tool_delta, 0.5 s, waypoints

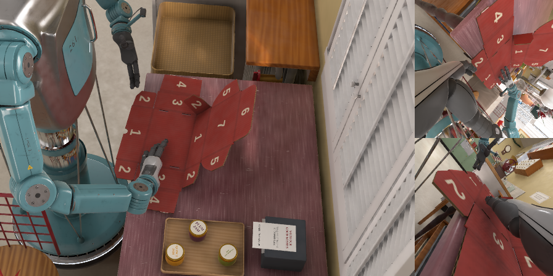R -58 1481 929, 23 92 32, 14 -36 92, 26, tips 50 101 80, 25 134 105, 5 150 105. L -164 1346 1250, 4 -39 -92, -24 -89 37, 96, tips 15 36 106, 21 -130 107, 4 -131 108. Base. Camera 2224, 5 81 59, 100 -6 0

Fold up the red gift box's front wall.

R465489524505500500503t506502494i502509492m499502498 L472435535488512491500t500500500i500500500m500500500 B500500500
